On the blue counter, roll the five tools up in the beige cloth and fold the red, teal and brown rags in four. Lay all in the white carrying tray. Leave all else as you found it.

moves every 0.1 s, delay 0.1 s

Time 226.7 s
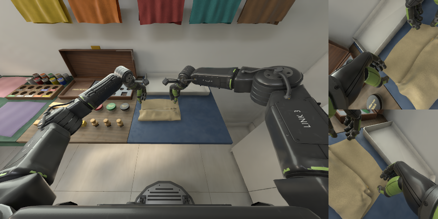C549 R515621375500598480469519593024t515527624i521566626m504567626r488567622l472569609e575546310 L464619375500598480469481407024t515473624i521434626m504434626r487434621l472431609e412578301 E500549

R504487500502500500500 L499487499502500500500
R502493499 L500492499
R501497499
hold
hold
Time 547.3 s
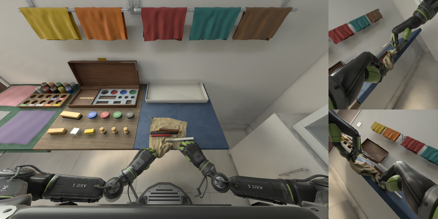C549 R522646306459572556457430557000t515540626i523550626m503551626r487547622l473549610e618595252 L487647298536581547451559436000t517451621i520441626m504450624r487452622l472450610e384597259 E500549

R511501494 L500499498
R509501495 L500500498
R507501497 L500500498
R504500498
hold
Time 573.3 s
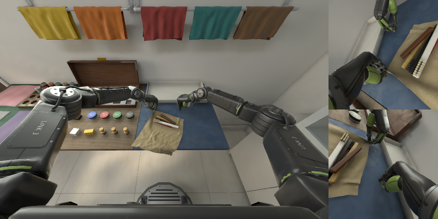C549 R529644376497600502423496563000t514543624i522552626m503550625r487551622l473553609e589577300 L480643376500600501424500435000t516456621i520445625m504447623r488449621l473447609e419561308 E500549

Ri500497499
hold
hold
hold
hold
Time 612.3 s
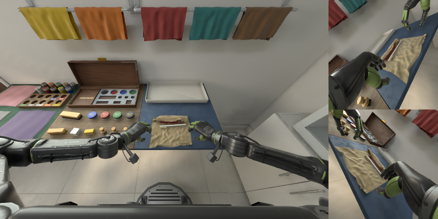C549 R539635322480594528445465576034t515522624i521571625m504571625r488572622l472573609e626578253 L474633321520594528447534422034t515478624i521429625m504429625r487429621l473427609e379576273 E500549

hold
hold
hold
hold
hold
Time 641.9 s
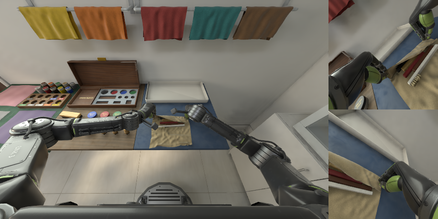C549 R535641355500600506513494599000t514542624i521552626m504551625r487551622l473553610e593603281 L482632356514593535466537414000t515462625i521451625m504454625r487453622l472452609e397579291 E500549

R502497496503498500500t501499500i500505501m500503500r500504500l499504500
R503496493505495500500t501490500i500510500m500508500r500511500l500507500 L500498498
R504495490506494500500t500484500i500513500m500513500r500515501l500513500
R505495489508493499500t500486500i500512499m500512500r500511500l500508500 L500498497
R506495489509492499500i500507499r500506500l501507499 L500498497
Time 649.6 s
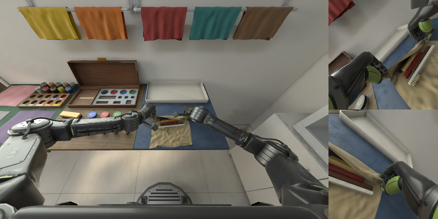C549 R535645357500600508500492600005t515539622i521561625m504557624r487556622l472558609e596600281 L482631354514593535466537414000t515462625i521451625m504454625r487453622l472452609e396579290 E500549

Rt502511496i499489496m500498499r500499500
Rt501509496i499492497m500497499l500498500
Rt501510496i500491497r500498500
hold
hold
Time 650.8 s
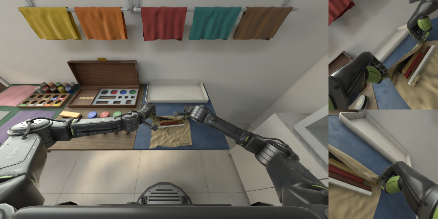C549 R535643357500600509499491600000t516544622i521557625m504555624r487553622l472555609e596599281 L482631354514593535466537414000t515462625i521451625m504454625r487453622l472452609e396579290 E500549

Rt501512495r500499500
Ri499489496m500496499
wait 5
R500496499501499500500 L500498499
R500494499502498500500 L500496500
R500491499502497501500 L500495501
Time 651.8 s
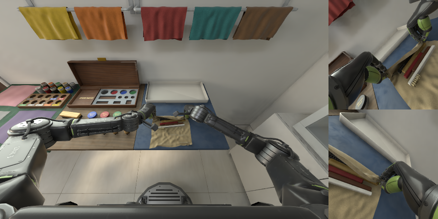C549 R535643357500600509499491600000t516544622i521557625m504555624r487552622l472554609e597599281 L482631354514593535466537414000t515462625i521451625m504454625r487453622l472452609e396579290 E500549

R500490498502496501500e507494500 L500494500
R500490498503496500500e507493500 L500494500
R501490498503496500500 L500494500
R500489498503496500500 L500493501
R500490498502496500500 L500493500
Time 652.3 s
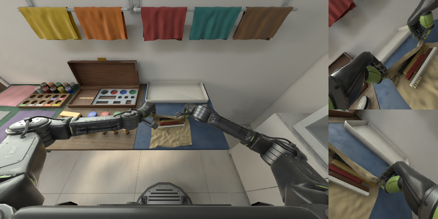C549 R535638356499599513492486599000t516544622i521557625m504555624r487552622l472554609e600596281 L482628354514593535466537414000t515462625i521451625m504454625r487453622l472452609e396578291 E500549

R500490498502496500500 L500492499
R500491497503496501500 L500492497
R500491495503496501500 L500492496
R500491494503496500500 L500491495
R500490493503496500500 L500491495
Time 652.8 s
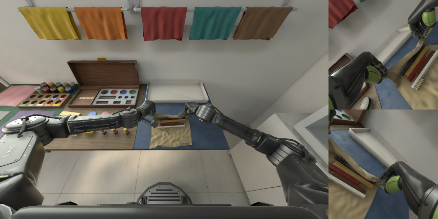C549 R535634355497598518485482597000t516544622i521557625m504555624r487552622l472554609e603595279 L482625354514593535466537414000t515462625i521451625m504454625r487453622l472452609e395576291 E500549

R500491493502496501500 L499491495
R500492493502496501500 L499491494
R500492494502496500500 L500492494
R500493495502497500500 L500494496
R500495497502498501500 L500495497
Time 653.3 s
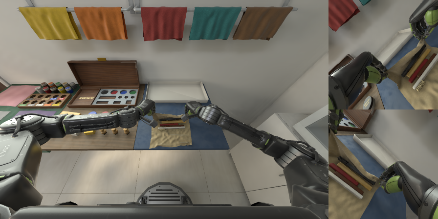C549 R535629352495597522478477595000t516544622i521557625m504555624r487552622l472554609e607593276 L482621351514593535466537414000t515462625i521451625m504454625r487453622l472452609e394574290 E500549

R500497498
L500498498
hold
hold
hold
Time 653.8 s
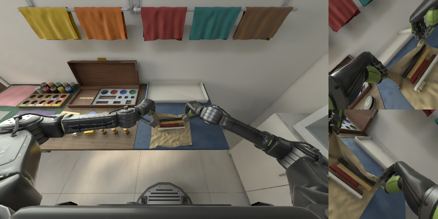C549 R535628352494597524476476594000t516544622i521557625m504555624r487552622l472554609e608592275 L482619351514593535466537414000t515462625i521451625m504454625r487453622l472452609e394574290 E500549

hold
hold
hold
hold
hold
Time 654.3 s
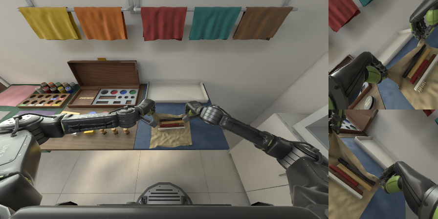C549 R535628352494597524476476594000t516544622i521557625m504555624r487552622l472554609e608592275 L482619351514593535466537414000t515461625i521451625m504454625r487453622l472452609e394574290 E500549

hold
hold
hold
hold
hold
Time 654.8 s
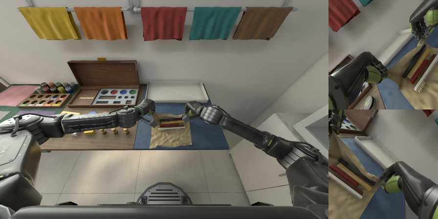C549 R535628352494597524476476594000t516544622i521557625m504555624r487552622l472554609e608592276 L482619351514593535466537414000t515461625i521451625m504454625r487453622l472452609e394574290 E500549

hold
L500499499
hold
hold
hold
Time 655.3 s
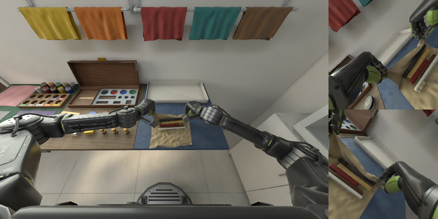C549 R535628352494597524476476594000t516544622i521557625m504555624r487552622l472554609e608592276 L482619351514593535466537414000t515461625i521451625m504454625r487453622l472452609e394574290 E500549

hold
hold
hold
hold
hold
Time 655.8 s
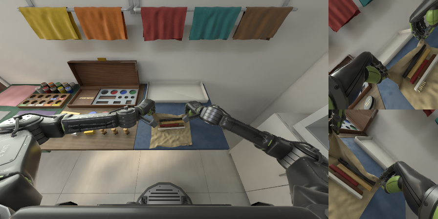C549 R535628352494597524476476594000t516544622i521557625m504555624r487552622l472554609e608592276 L482620351514593535466537414000t515461625i521451625m504454625r487453622l472452609e394574290 E500549

hold
hold
hold
hold
hold
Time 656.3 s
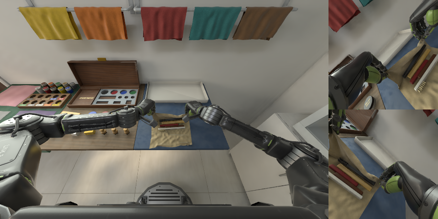C549 R535628352494597524476476594000t516544622i521557625m504555624r487552622l472554609e608592275 L482620351514593535466537414000t515461625i521451625m504454625r487453622l472452609e394574290 E500549

hold
hold
hold
hold
hold
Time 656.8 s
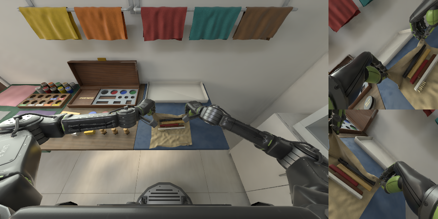C549 R535628352494597524476476594000t516544622i521557625m504555624r487552622l472554609e608592275 L482619351514593535466537414000t515461625i521451625m504454625r487453622l472452609e394574290 E500549

hold
hold
hold
hold
hold
hold
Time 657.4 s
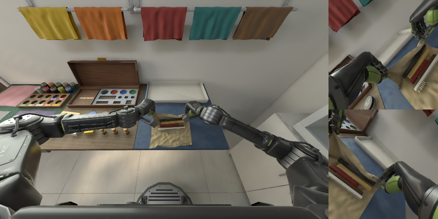C549 R535628352494597524476476594000t516544622i521557625m504555624r487552622l472554609e608592275 L482620351514593535466537414000t515461625i521451625m504454625r487453622l472452609e394574290 E500549

hold
hold
hold
hold
hold
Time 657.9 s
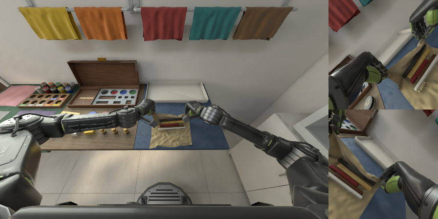C549 R535628352494597524476476594000t516544622i521557625m504555624r487552622l472554609e608592275 L482620351514593535466537414000t515461625i521451625m504454625r487453622l472452609e394574290 E500549

hold
hold
hold
hold
R500500495501499500500 L500500494501500500500
R500501491502499500500 L500501489502500500500
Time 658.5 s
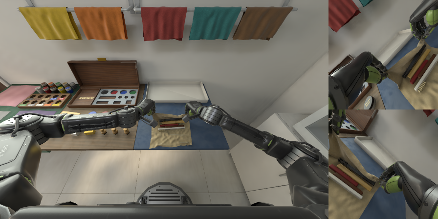C549 R535628352494597524476476594000t516544622i521557625m504555624r487552622l472554609e608592275 L482620351514593535466537414000t515461625i521451625m504454625r487453622l472452609e394574290 E500549

R500502488503499501500 L500503484502500499500e495504495
R500502487504498501500 L500503482502500499500
R501503487505498501500 L500504482502501499500
R501504488505498501500 L499505483502501499500
R500506488504499501500 L499507483502501499500
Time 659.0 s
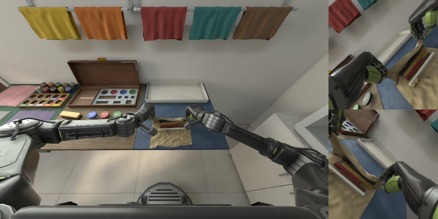C549 R535629346492595529474469592000t516544622i521557625m504555624r487552622l472554609e611593270 L482621343515591538466541415000t515461625i521451625m504454625r487453622l472452609e392577288 E500549

R500506488503499501500 L500509484502502499500
R500508489504498501500 L500512485503502499500
R501509490504498501500 L500513485503502499500
R501510490503499501500 L500514486502502499500e498509492
R500509491503499502500 L500513489502501499500e499507494
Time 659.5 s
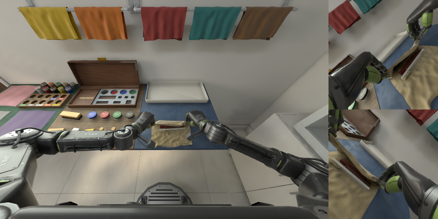C549 R535634341489593536472462588000t516544622i521557625m504555624r487552622l472554609e614596263 L482627335518589542464545419000t515461625i521451625m504454625r487453622l472452609e390583282 E500549

R500508493504498502500 L499513492502501499500
R501508494504498501500 L499513492502501499500
R501509495504498501500 L499512493501501499500
R501509496504498501500e501502493 L500512494501501499500
R501508496 L500512495
